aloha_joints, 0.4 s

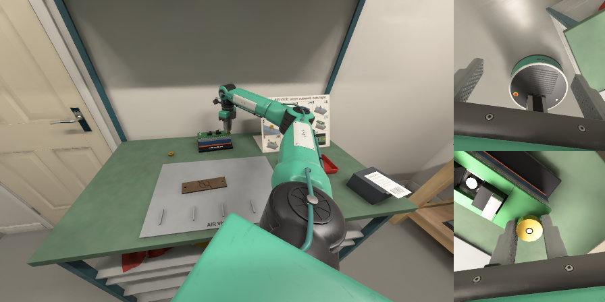R joints 94 81 -87 69 -92 97 168, 509 -742 100, -1 0 -100, -1 -100 0, 30. L joints 127 27 -113 69 122 -97 37, 670 209 326, 0 0 -100, 0 -100 0, 110. Torso joints 564. Base. Head -58 36. Camera 101 -76 511, 43 -69 -59, -85 -53 0
[2.217, 0.477, -1.979, 1.208, 2.126, -1.702, 0.650, 1.00, 1.641, 1.414, -1.526, 1.198, -1.603, 1.685, 2.930, 0.27, 0.564, 0.000, 0.000, 0.000, -1.013, 0.623]

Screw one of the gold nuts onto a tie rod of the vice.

[2.218, 0.478, -1.979, 1.210, 2.126, -1.702, 0.651, 1.00, 1.637, 1.412, -1.523, 1.197, -1.603, 1.685, 2.874, 0.39, 0.564, 0.000, 0.000, 0.000, -1.013, 0.623]
